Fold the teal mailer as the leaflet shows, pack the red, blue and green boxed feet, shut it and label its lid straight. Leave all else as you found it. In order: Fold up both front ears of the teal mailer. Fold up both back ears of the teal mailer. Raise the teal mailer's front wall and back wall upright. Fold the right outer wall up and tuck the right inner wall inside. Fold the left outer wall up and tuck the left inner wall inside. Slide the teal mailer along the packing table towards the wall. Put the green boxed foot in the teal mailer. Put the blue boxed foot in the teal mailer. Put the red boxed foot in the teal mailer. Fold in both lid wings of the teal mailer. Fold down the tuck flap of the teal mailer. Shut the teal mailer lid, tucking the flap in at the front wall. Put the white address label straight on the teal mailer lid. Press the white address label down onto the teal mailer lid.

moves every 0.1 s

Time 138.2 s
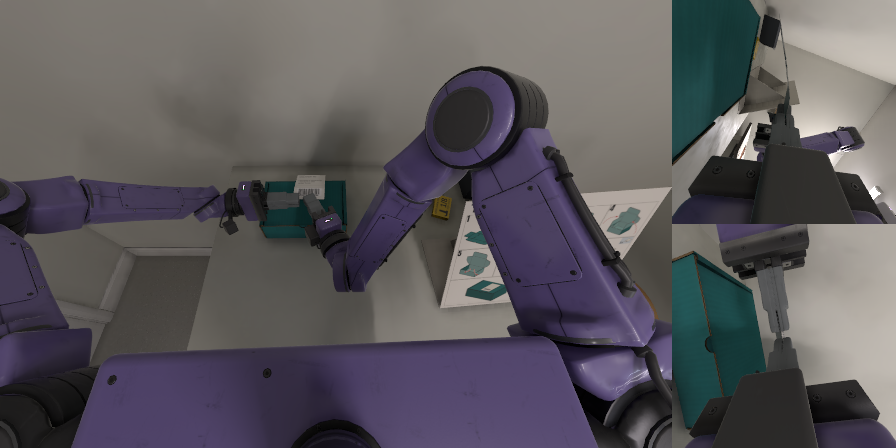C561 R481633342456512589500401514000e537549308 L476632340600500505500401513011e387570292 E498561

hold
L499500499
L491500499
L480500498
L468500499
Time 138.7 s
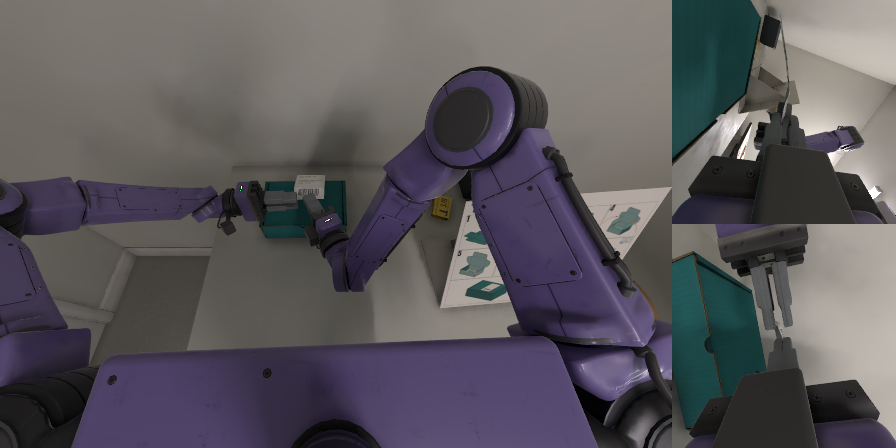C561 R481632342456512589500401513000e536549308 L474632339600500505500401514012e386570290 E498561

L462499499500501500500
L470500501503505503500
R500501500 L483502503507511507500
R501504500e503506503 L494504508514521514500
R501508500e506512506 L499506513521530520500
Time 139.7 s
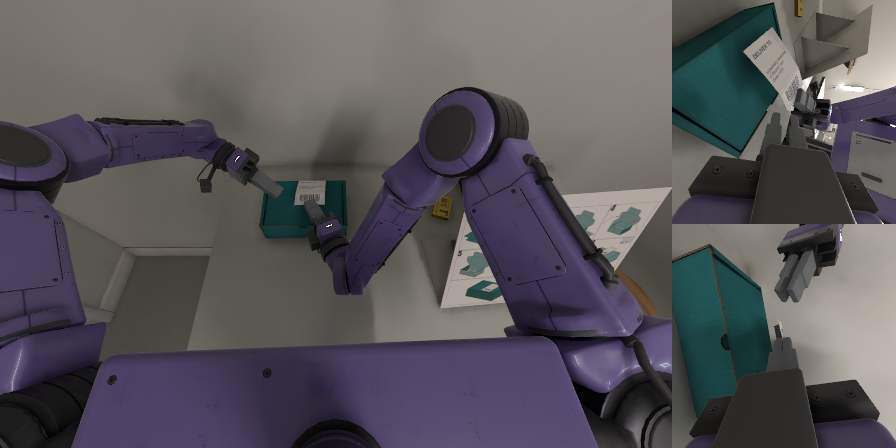C561 R481639342456512589500401513000e537557310 L463636347576551460533416457012e404560302 E498561

L499507520537538531500
L499508520539537531500
L498508520540536530500e549452495
L498508519539534529500e547452489
L498506518538532527500
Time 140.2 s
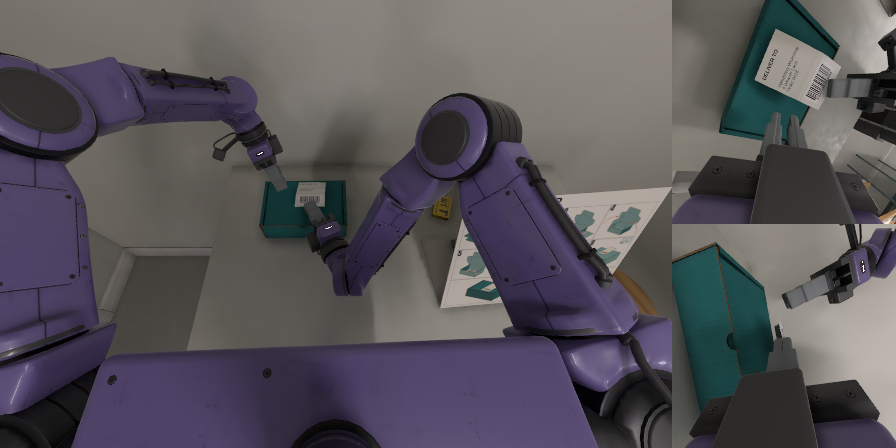C561 R481640342456512589500401513000e536558310 L463639354531590468526460412012e424544304 E498561

L498505515532526522500
L499503511524520516500
R500500500 L499502507514512510500
hold
hold
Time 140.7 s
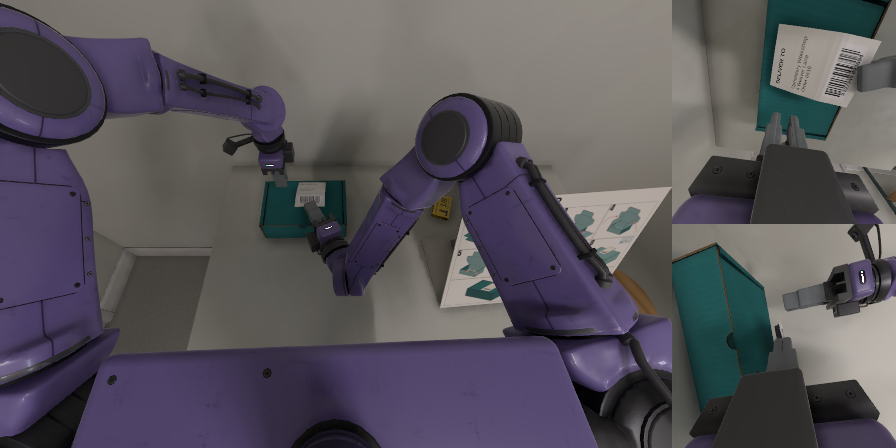C561 R481640342456512589500401513000e536558311 L462641359500600499501499400012e435534300 E498561

L500501500501500500500
hold
hold
hold
R500503500
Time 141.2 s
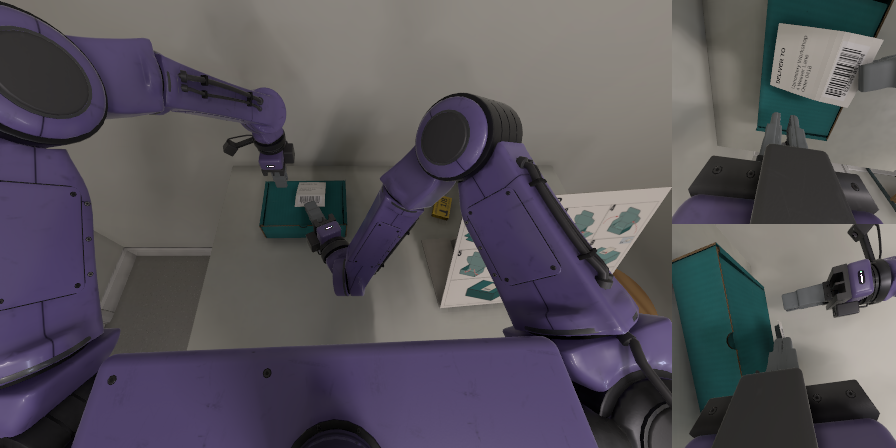C561 R481640342456512589500401513000e537558310 L462641359500600500501500400012e435534299 E498561

R499507500 L501500500
R499510499 L507501500
R499512499499500500500 L515502501
R500513498498500500500 L527506502
R500514496497500500500 L538511503
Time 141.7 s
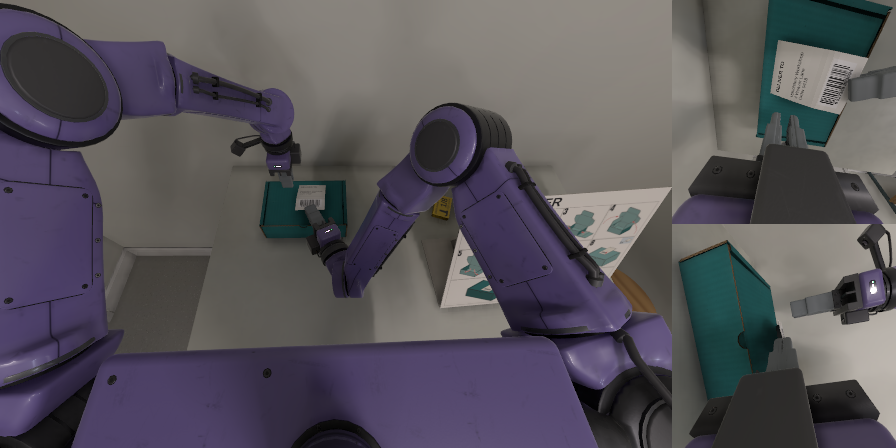C561 R481645341456513589500401515000e536561311 L468642360500600500501500400012e438535300 E498561

R501513496496499500500e502507502 L542518503
R500512496495499500500e506507503 L541524503
R500511497495500499500e509508504 L531527501
R500509497e509508504 L520527500
R500505499498500500500 L510521500
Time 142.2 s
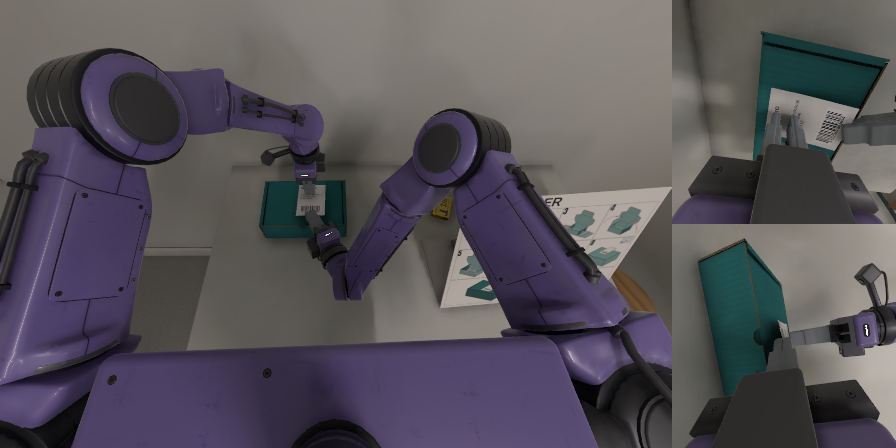C561 R481649340456518588499402520000e537564312 L480651361500600500501500400012e447543304 E498561

L503515500
L501508500
R500500499500500500510 L500505500
R500499499500500500509
R500498499
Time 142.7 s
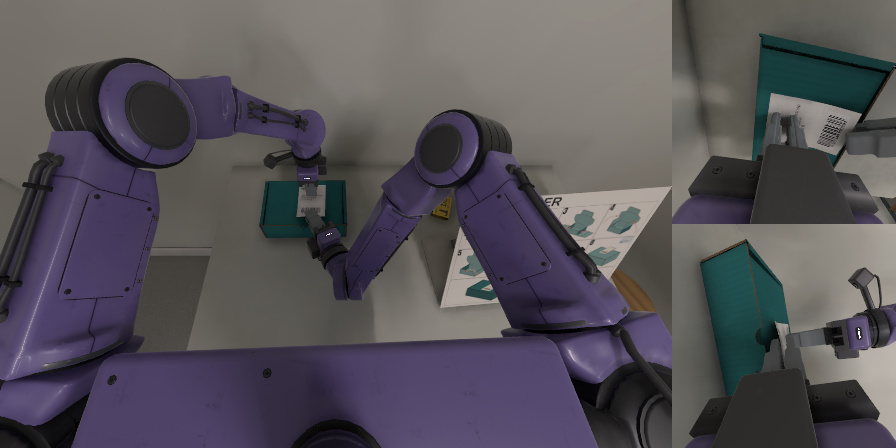C561 R481649340456518588500402521009e538565313 L481653361500600500502500400012e448545305 E498561

R500497500 L500504500500500500503
R500498500 L500504499500500500503
R500499497
R500499491 L500504500
R501498481
